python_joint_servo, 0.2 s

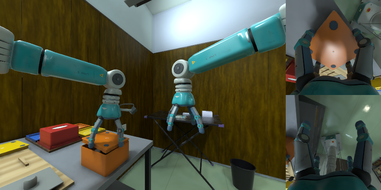R joints 104 34 -102 58 -62 77 5, 594 -154 125, 0 2 -100, -83 -56 -1, 126, tips 0 -73 123, 72 0 123, 0 73 123, -72 0 123. L joints 94 30 -85 61 -83 87 -69, 566 130 84, -3 10 -99, -48 -87 -7, 116, tips 0 64 124, 62 0 125, 0 -65 125, -63 0 125. Torso joints 378. Base. Head 0 0. Camera 168 0 242, 100 0 0, 0 -100 0
right.servo_j([1.816, 0.594, -1.776, 1.005, -1.090, 1.344, 0.082])
right.gripper.move(0.126)
right.move_thumb(0.000, -0.073, 0.123)
right.move_index(0.072, 0.000, 0.123)
right.move_middle(0.000, 0.073, 0.123)
right.move_ring(-0.072, 0.000, 0.123)
left.servo_j([1.639, 0.520, -1.487, 1.071, -1.443, 1.524, -1.207])
left.gripper.move(0.116)
left.move_thumb(0.000, 0.064, 0.124)
left.move_index(0.062, 0.000, 0.125)
left.move_middle(0.000, -0.065, 0.125)
left.move_ring(-0.063, 0.000, 0.125)
torso.move(0.378)
base.move(0.000, 0.000, 0.000)
head.move(0.001, 0.002)

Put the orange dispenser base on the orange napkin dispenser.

right.move_thumb(0.000, -0.072, 0.123)
right.move_index(0.072, 0.000, 0.124)
right.move_ring(-0.073, 0.000, 0.123)
left.servo_j([1.641, 0.512, -1.487, 1.060, -1.442, 1.525, -1.210])
left.gripper.move(0.101)
left.move_thumb(0.000, 0.051, 0.126)
left.move_index(0.046, 0.002, 0.127)
left.move_middle(0.000, -0.042, 0.128)
left.move_ring(-0.044, 0.002, 0.127)
